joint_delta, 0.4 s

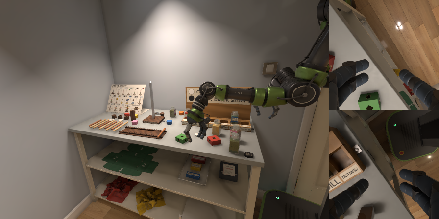R joints -60 -13 116 -38 -89 -112, 298 21 133, 0 0 -100, -98 21 0, 47, tips 0 -33 145, 12 32 147, -12 31 147. L joints 19 11 85 -31 -70 -128, 538 434 103, 0 0 -100, 39 92 0, 46, tips 0 32 146, 12 -31 147, -12 -31 147. Torso joints 764. Base. Camera 221 1039 478, 61 -73 -31, -78 -62 -6

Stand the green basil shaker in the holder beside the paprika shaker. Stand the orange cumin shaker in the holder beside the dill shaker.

R590402578528584448501t500500500i500499500m500500500 L459424632473405549501t500500500i500500500m500500500 B500500501
